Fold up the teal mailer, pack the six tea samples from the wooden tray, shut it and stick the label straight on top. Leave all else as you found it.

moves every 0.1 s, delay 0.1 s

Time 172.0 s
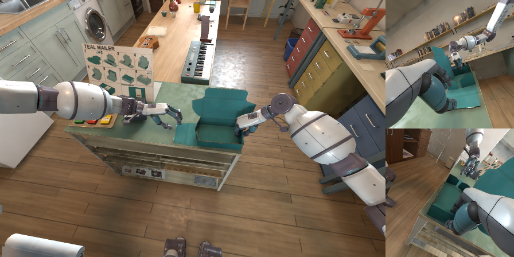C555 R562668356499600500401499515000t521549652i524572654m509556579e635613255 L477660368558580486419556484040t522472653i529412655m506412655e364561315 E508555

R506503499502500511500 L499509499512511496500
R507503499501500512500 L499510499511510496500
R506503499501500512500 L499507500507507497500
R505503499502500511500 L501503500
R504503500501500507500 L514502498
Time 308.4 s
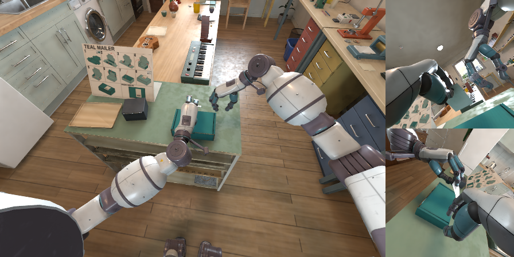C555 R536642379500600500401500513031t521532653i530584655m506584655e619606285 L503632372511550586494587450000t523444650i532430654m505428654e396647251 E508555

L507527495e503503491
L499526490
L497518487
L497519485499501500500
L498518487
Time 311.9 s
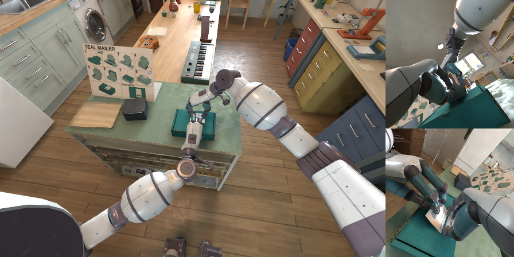C555 R507656381500600500401500513031t521532653i530583654m506583654e602613293 L506651364508550586495587450000t523444650i532430654m506429653e402650241 E508555

hold
R501508500
R501509500t500500501
Ri500501501 Li501519492
Rm500501501
R501510500
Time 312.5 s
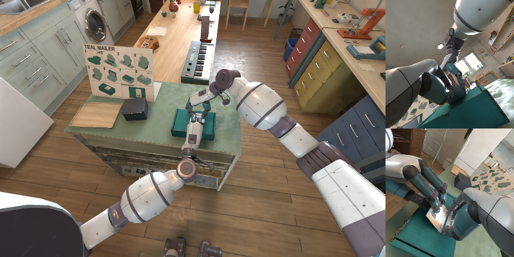C555 R507656381500600500401500513031t522533653i530584655m506584654e601613293 L506651364508550586495587450000t522444651i528430653m506429653e402650241 E508555

Ri500501500
Rt499499500 Lt501483492i501514494m501508496
L499498501t500494498i501505498m500503499
L499497501t500501500i500499500m500499500
L499496501
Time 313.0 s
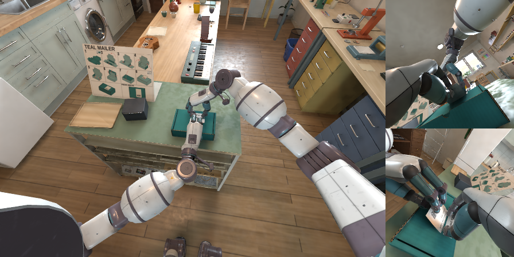C555 R507656381500600500401500513031t522532653i530583655m506584654e601613293 L506650364508550586495587450000t523445651i529429654m506429654e402650241 E508555

L499496501t500501500i499499500m500499500
Ri500502500 L499496501m500499500
L499496501t499501499i500497500m500497500
Lt498509499i500492500m500493500
Rm500501501 Lt498516500i501490501m500491501
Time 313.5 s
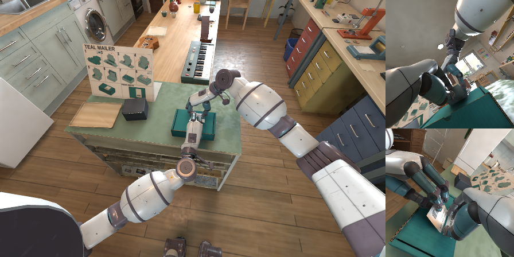C555 R507656381500600500401500513031t522532653i530584654m506584654e602613293 L506649364508550586495586450003t523450652i528427653m506426653e402650241 E508555

Lt497517501i501493501m500494501
Rt498499500 Lt497515501i502497501
Lt497510500i501501500
Lt497506500i501501500
L499500501
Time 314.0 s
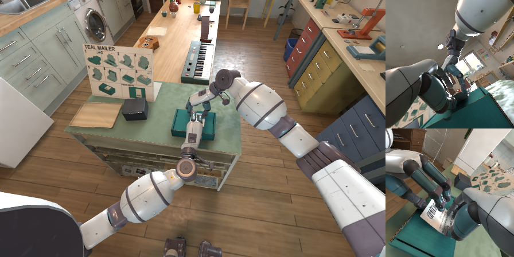C555 R507656381500600500401500513031t522532653i530584654m506583654e602613293 L506648364508550586495587450031t522471652i530419654m506419654e401650241 E508555

L499500499t497500501
Ri500500501m500502501 L499500498t497498501
Rt498499501 L499500498t497496500
Rm500502502 L499500498t497495500
R501510500 Lt497495499
